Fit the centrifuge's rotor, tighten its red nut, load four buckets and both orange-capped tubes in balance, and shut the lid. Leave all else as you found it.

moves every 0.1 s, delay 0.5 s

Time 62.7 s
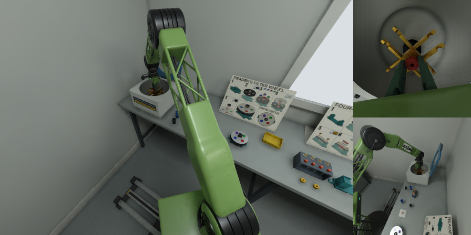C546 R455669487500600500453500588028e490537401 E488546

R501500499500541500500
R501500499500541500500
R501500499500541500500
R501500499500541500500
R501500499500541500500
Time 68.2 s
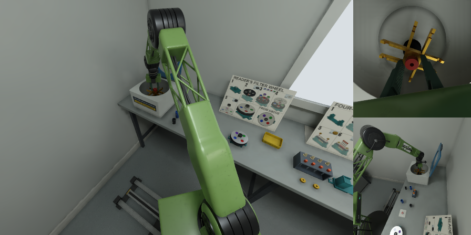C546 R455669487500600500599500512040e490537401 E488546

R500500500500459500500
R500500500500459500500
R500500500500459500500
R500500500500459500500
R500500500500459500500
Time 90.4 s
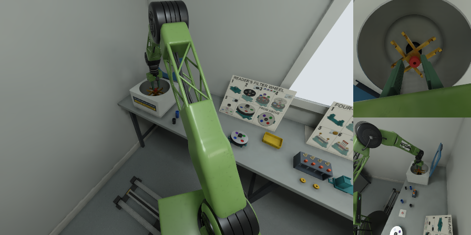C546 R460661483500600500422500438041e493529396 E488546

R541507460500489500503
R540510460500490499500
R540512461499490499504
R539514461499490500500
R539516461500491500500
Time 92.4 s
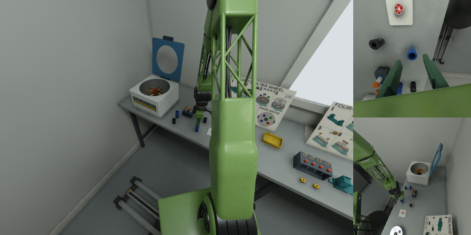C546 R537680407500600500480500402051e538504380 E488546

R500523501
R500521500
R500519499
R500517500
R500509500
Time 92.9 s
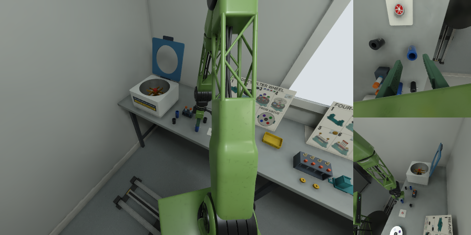C546 R537681408500600500480500402050e538505382 E488546

R500503500
hold
R500500500500500500471
hold
hold
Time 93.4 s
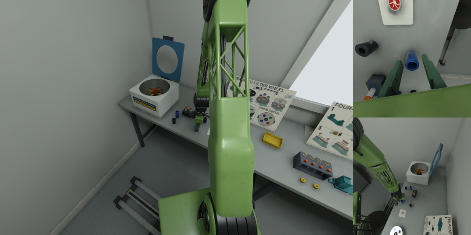C546 R537692408500600500480500402047e537514391 E488546

hold
hold
hold
hold
hold
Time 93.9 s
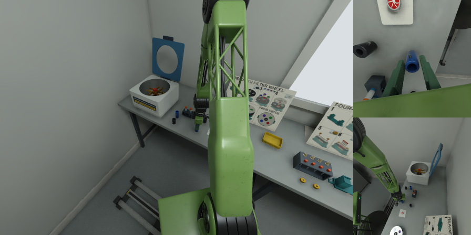C546 R537693408500600500480500402030e537515392 E488546

R498487501
R495474503
R485465510500502500500
R475464520500504500500
R468463524500505500500
R466463525500505500500
R465465527500504500500
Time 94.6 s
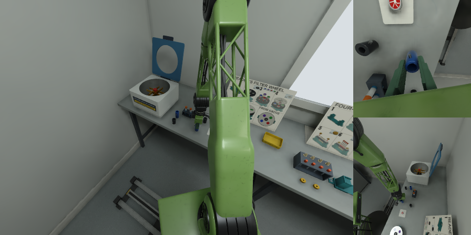C546 R536689408500600500480500402028e537513390 E488546

R464466528500504500500
R464467527500504500500
R463469528500504501500
R462471529501504501500
R461473529501505500500
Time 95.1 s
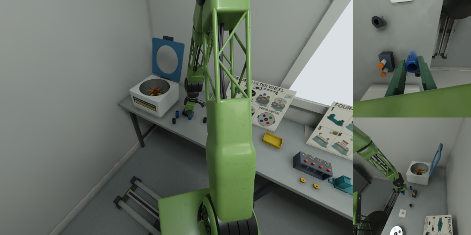C546 R521670419500600500473500404028e529501375 E488546

R460476530500505500500
R459480531500504500500
R458484532500504501500
R457487532501505501500
R456493533501505500500
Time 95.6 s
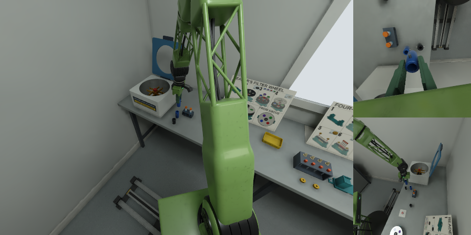C546 R501652434500600500465500406028e519496367 E488546

R455499533500505500500
R455506533500504501500
R457512532501504501500
R458519530501504500500
R461523527501504500500
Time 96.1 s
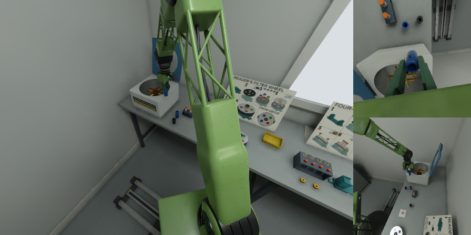C546 R478643451500600500457500410028e508500370 E488546

R469523522501503500500
R479518515501502501500
R489509508500501501500
R497503503
hold
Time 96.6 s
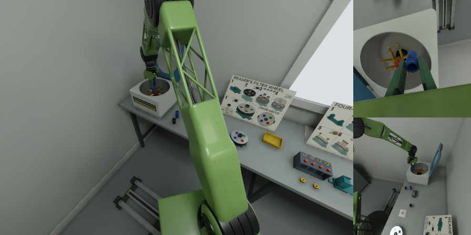C546 R455649468500600500450500413028e494514382 E488546

hold
R500510499
R500519499
R500525500500501500500
R501525500
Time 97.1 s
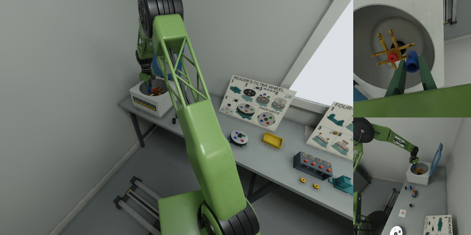C546 R447655473500600500448500415028e487524388 E488546

R500525500
R500524500
R500521500
R500516500
R500509499
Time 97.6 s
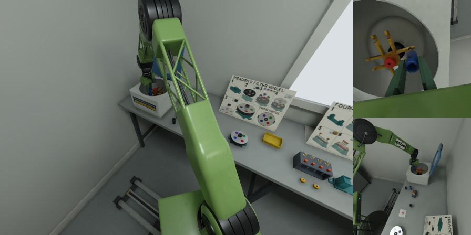C546 R447663473500600500447500415028e486527391 E488546

hold
hold
hold
R500500500500500500514
hold
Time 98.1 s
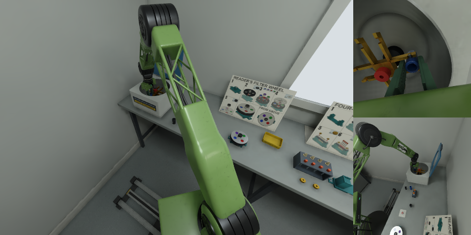C546 R447674473500600500447500415028e484533395 E488546

hold
hold
hold
hold
R500493500
R501480500500499500500
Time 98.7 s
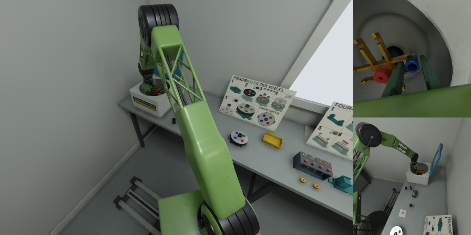C546 R447674473500600500447500415041e484533395 E488546

R506466496500493500500
R515458491500483500500
R523455485500475500503
R530457481500469500500
R535465479500465499500
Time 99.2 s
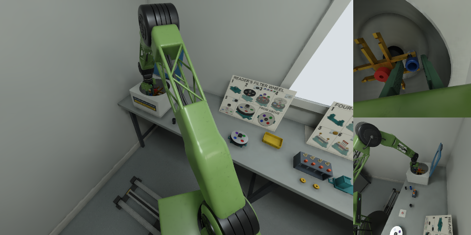C546 R447672473500600500447500415042e484533395 E488546

R538475478500464499500
R538487478499463500500
R539498477499463500500
R539511478500463500503
R538521478500464499500
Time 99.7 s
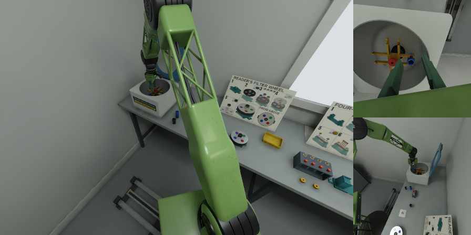C546 R458650466499600501486501401045e493517384 E488546

R537530480500465499503
R535538482499466499500
R532543482499468500500
R528546484500471500500
R524544486500475500500
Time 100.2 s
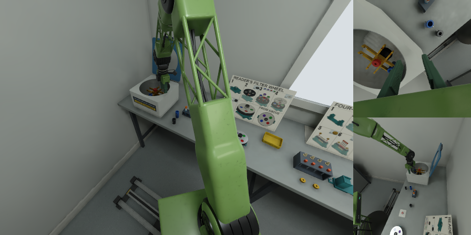C546 R479649454499600501552501415048e505505375 E488546

R519536490500481499500
R513527494500487499500
R505513496500493500500
hold
R500499500
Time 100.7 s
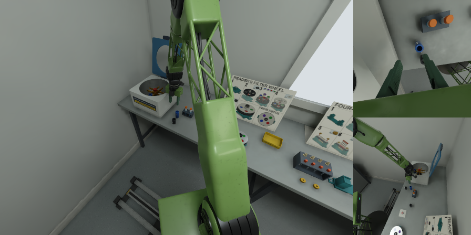C546 R496670445499600500591501458050e512509382 E488546

hold
R500502500500500500497
R500510500
R500519500500499500497
R500522501
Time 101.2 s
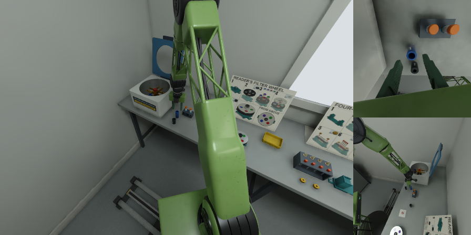C546 R501680442500600500597500474050e514515389 E488546

R500521500500499500500
R500518500
R500515500
R500508500
hold
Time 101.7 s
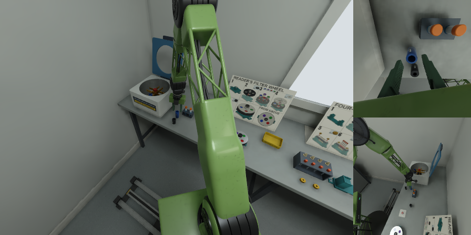C546 R501685442500600500597500475046e513517391 E488546

hold
R500500500500500500472
hold
hold
hold
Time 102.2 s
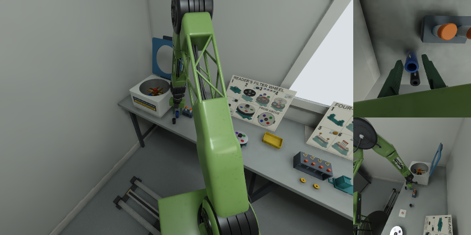C546 R501693442500600500597500475046e512524397 E488546

hold
hold
hold
hold
R500486501500499500500
